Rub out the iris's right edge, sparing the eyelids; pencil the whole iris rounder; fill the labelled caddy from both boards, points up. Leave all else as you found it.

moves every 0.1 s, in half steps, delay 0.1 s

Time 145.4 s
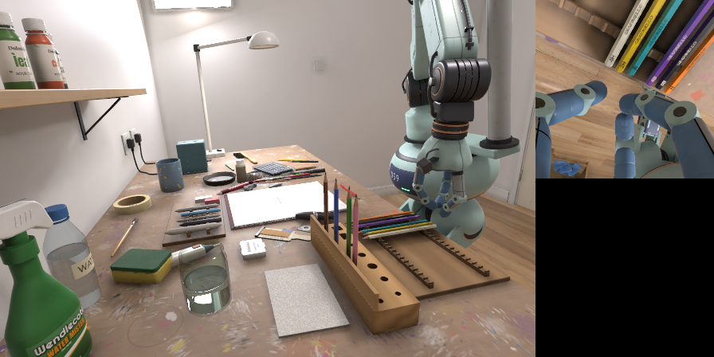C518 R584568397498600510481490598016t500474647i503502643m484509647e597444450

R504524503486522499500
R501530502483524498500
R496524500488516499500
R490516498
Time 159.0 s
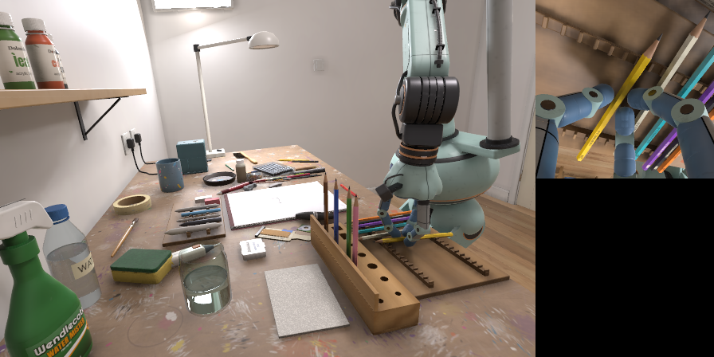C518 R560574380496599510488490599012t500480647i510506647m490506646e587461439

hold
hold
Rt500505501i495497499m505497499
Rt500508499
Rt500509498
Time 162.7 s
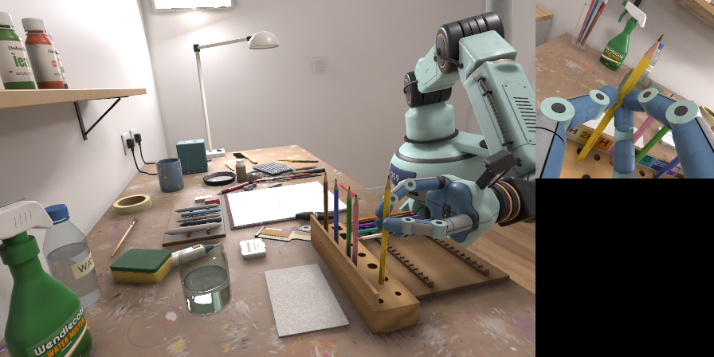C518 R537546341402499480480500598004t500485648i507503646m493503646e604489418

hold
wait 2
R497502499
R493502499
R488502499499500498500
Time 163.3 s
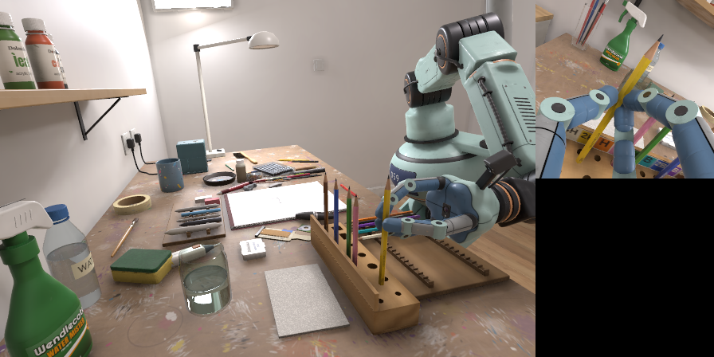C518 R537547341402500480480500598004t500485648i507503646m493503646e604490418

R487502498
R489502497
R490502498
R493504499
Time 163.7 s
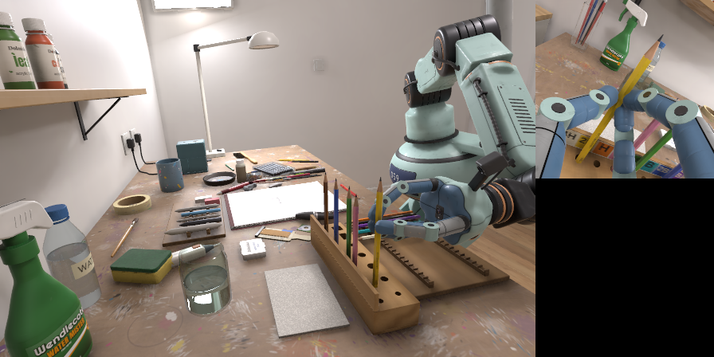C518 R534547341402500480480500598004t500485648i507503646m493503646e603491418

R493506499
R496506500
R498506501
R498506501
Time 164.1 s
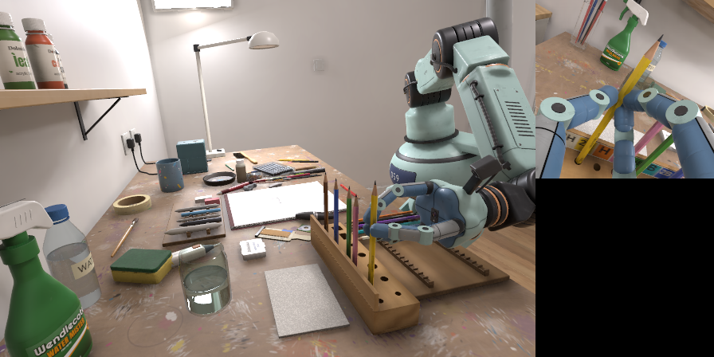C518 R533548340402500480480500598004t500485648i507503646m493503646e602492418

hold
R500506500
R500510500
R500510500
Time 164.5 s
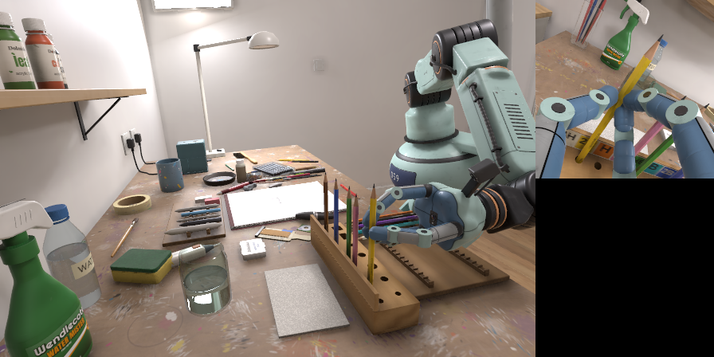C518 R532549341402500480480500598004t500485648i507503646m493503646e602493418

R500510500
R500510500
R500510500
R500510500
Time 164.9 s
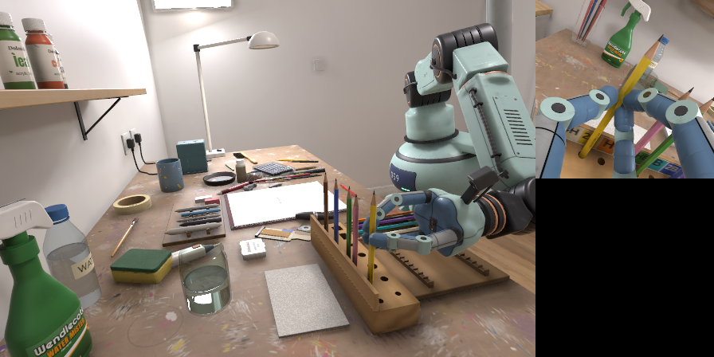C518 R532552341402500480480500598004t500485648i507503646m493503646e602494418

R500510500
R500510500
R500510500
R500510500
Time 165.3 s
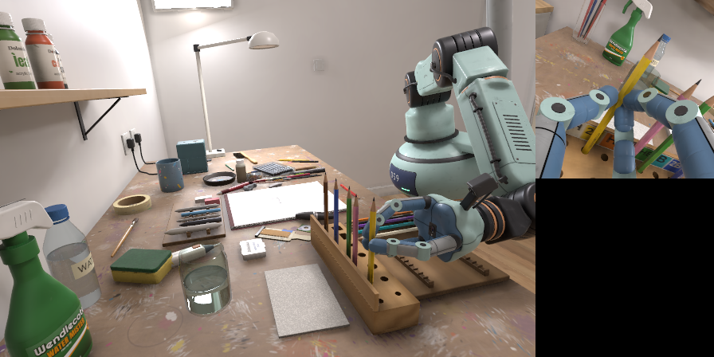C518 R532554341402500480480500598004t500485648i507503646m493503646e602496417

R500510500
R500508500
hold
hold
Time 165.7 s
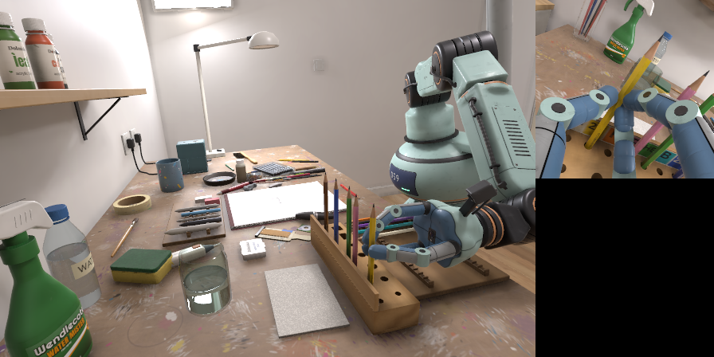C518 R532556341402500480480500598004t500485648i507503646m493503646e602498417

Rt500507496i498495497m498501500
Rt500495499i504502500m496502500
Rm496502500
Rt500495499i504502500m496501500
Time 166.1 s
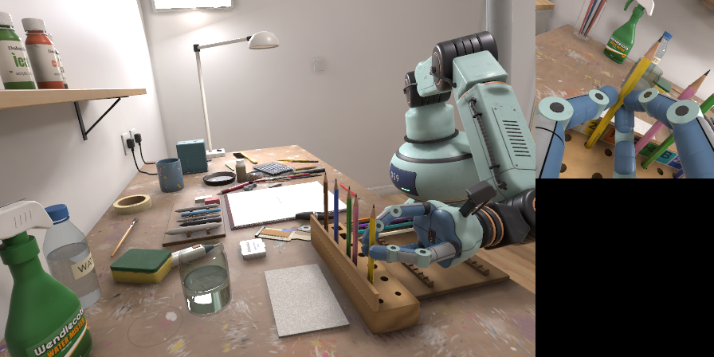C518 R532556341402500480480500598006t500484648i507504646m492504646e602498417

Rt500494500i505502500m496502500
Rt500498500i502502500m498501500
Rt500501500i501501501m500501501
Rt500503500
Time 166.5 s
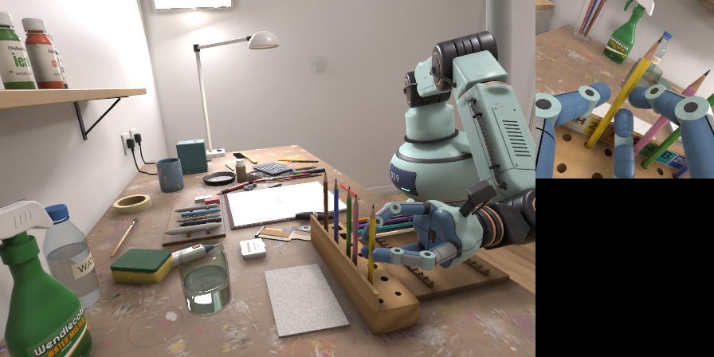C518 R532556341402500480480500598017t500477647i512506646m487506646e602498417

hold
Rt500502500
hold
hold
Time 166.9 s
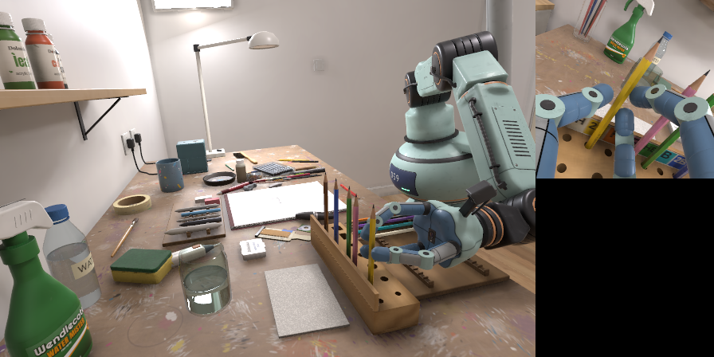C518 R532556341402500480480500598015t500480647i512506647m488507647e602498417

hold
R513498502
R528498506499498498500
R546496514501490493500
R552496522503482485500
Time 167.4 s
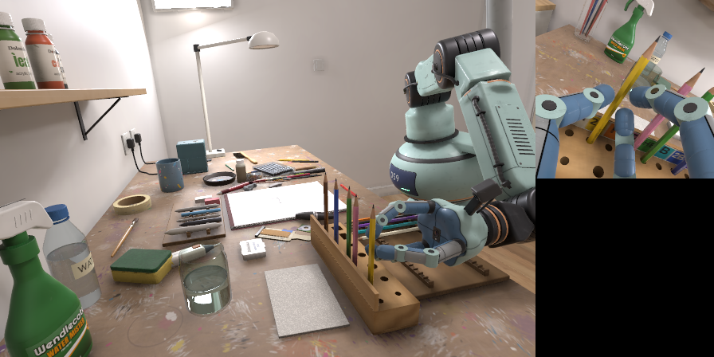C518 R535556341402501479479501598015t500481647i512506647m488507647e603496417

R538498532503470471500
R516504539502460458500
R508506545497458443500
R510508549493462431500
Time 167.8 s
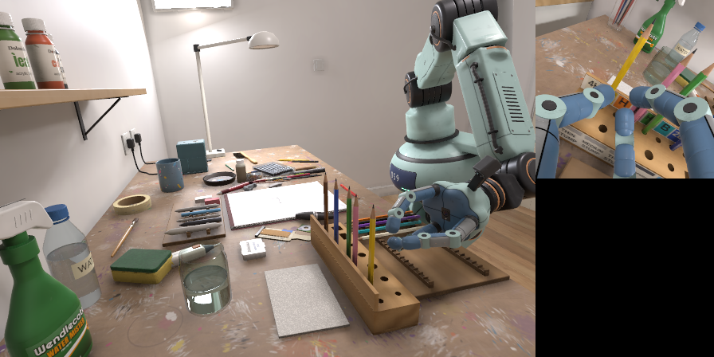C518 R544556347411520458458505591015t500481647i512506647m488507647e601474425

R514508552494470426500
R515508553497476422500
R515508549504484430500
R513508545509488441500
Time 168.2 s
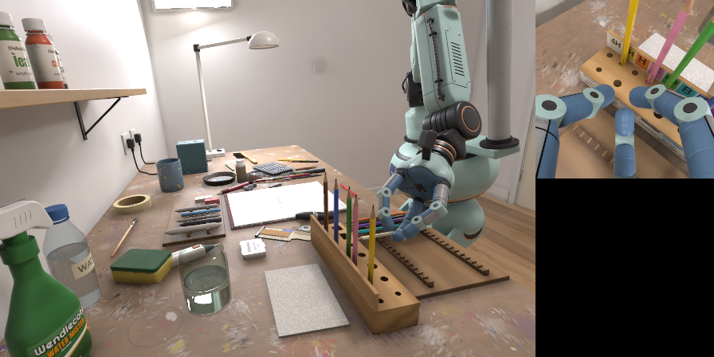C518 R548559357444556439449535578014t500481647i512506647m488507647e592453444

R514508538512490446500
R512512548526496443500
R513514559541500442500
R516514555552502452500
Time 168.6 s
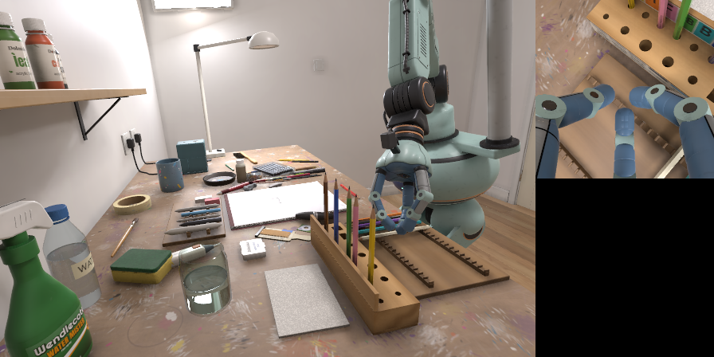C518 R552562367477580444462546581014t500481647i512506647m488507647e587446454

R511514555561504465500
R509514552565508481500
R508514545562510494500
R506510533550508500500
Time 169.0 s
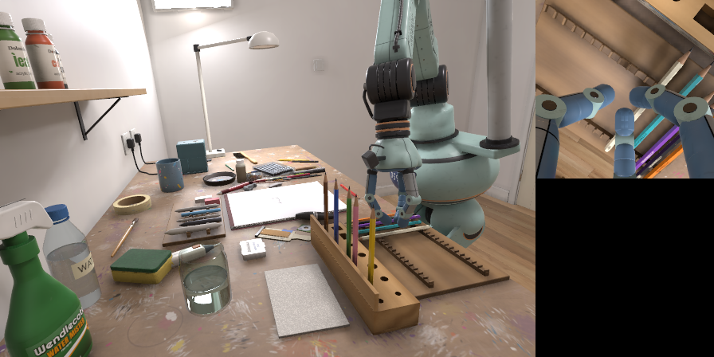C518 R556565381500598483475517595014t500481647i512506647m488507647e585449452

R504506520536506504500
R501504511520504503500
hold
hold
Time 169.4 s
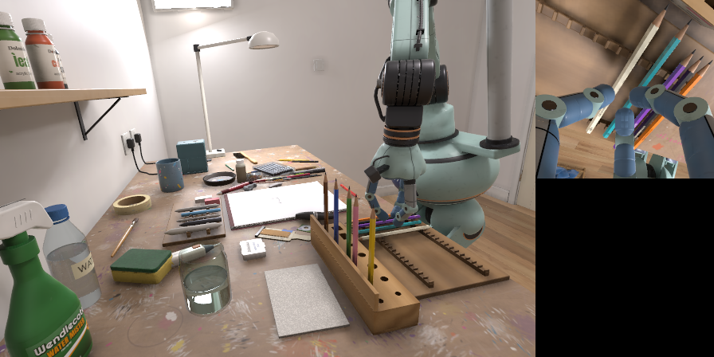C518 R557567387499600510480490597014t500481647i512506647m488507647e586455446

hold
Ri498499500m502499500
hold
hold
Ri499500500
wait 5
R500510500
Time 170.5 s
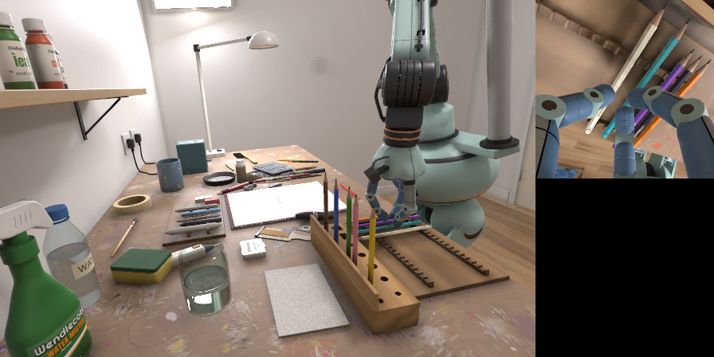C518 R557567387498599510480490597012t500481647i510506647m490506647e586455445

R500520500
R500530500
R500534500
R500526500
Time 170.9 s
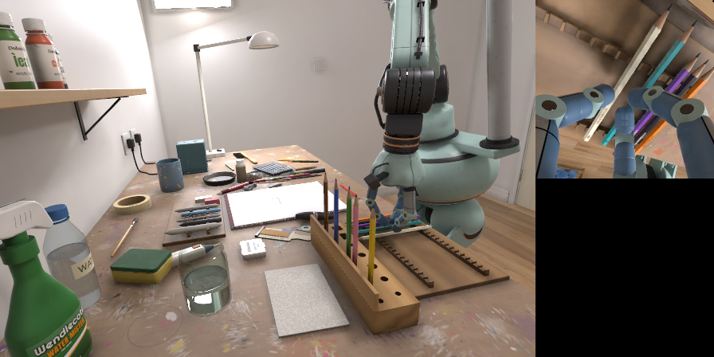C518 R557571387499599510480489597012t500481647i510506647m490506647e585457444

R500516500
hold
hold
Rm499500499
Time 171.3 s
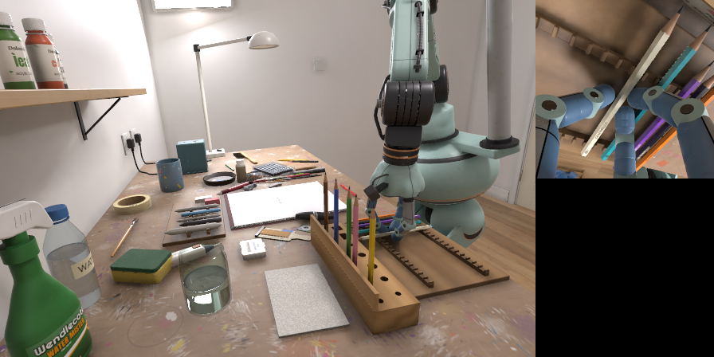C518 R557575387499599510480489597012t500481647i510506647m490506647e585459443

hold
Rt500505501i495497499m504497499
Rt500508499
Rt500509498i494497498m505497499
R500502500t500512496i494495497m506496498
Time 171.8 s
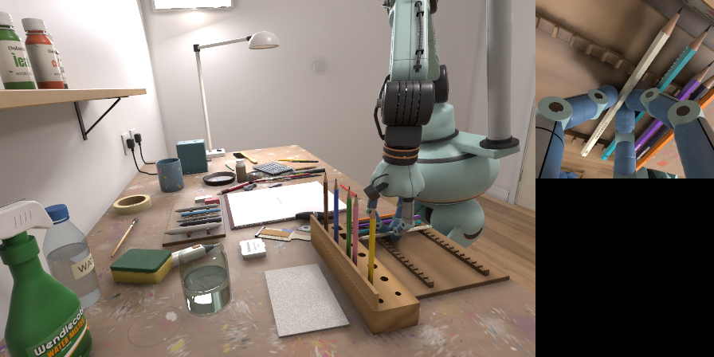C518 R557575387498599510480490597006t500485648i507505647m492505647e585459443

Rt500511496i493494496m506495497
Ri494492495m507493496
Ri494491495m507492495
Ri495490495m506491495
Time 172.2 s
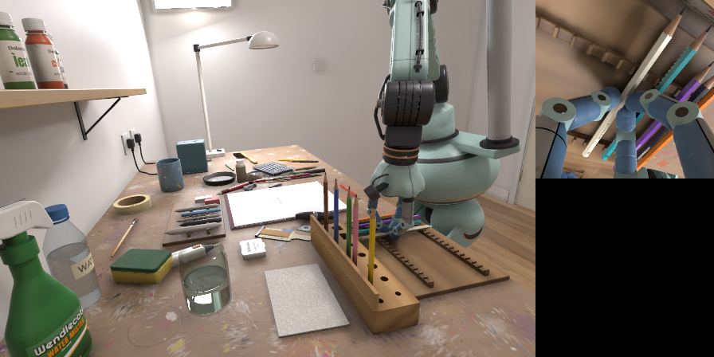C518 R557575387498599510480490597004t500487648i506505646m493505647e585459443

Ri495489495m506490495
hold
hold
R500490500
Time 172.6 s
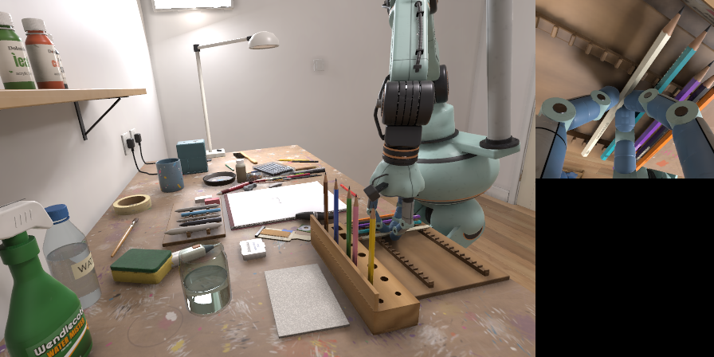C518 R557575387498599510480490597004t500486648i507504646m493504647e585459443

R500476496497498499500
R498460488485496497500
R495450478469494496500
R492456464450490500500
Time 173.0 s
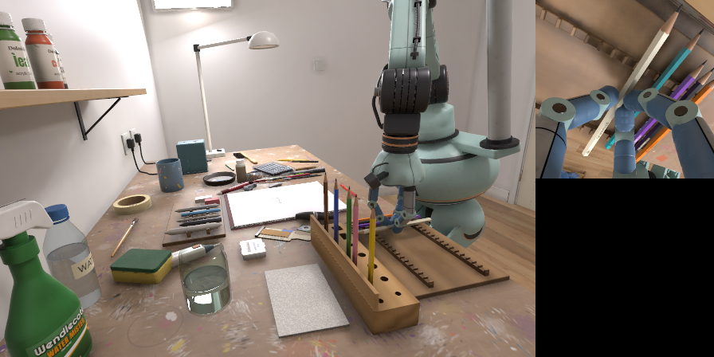C518 R556569384500600502478498597004t500485648i507503646m493504647e585456445

R492470450437486504500
R490478451442488515500
R489480454452492521500
R492480452456494528500
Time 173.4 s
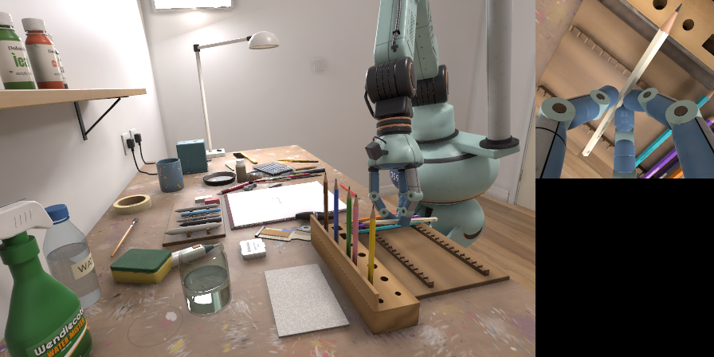C518 R554562373495592462468534588004t500485648i507503646m493504647e586447455

R489478445458496545500
R487476437463500563500
R490476430474504570500
R489480438487510573500
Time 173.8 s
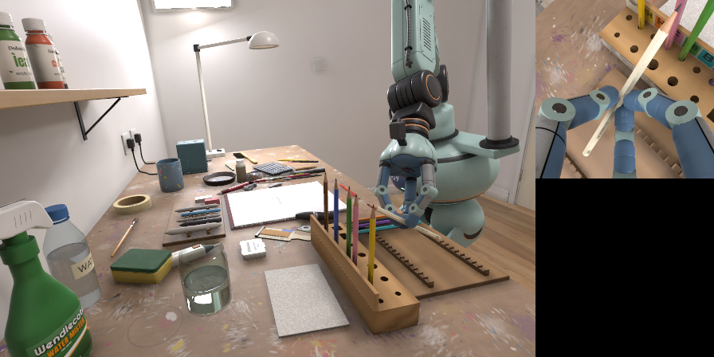C518 R551556360466570438451543576004t500485648i507503646m493504647e589446453

R488484443499516575500
R489484445506524574500
R492486443509532572500
R493486445511540567500
